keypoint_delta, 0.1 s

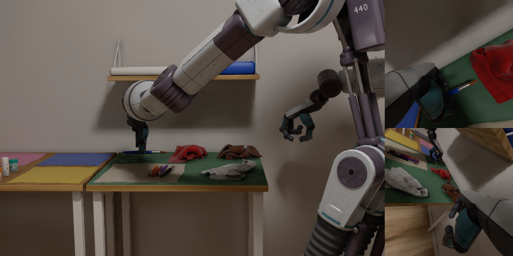R 387 353 2067, 0 100 0, -74 -1 67, 11, tips 24 35 133, 26 81 136, 9 54 93. L -206 417 2196, -1 100 1, 8 1 -100, 0, tips 24 -42 133, 27 -71 135, 9 -55 79. Base. Camera 1202, 0 14 99, 100 1 0

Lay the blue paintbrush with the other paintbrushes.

R499500499502499501502500501t500499500i500500500m500500500 L498494470505500496500500504t501497499i501503499m500500500 B500500500
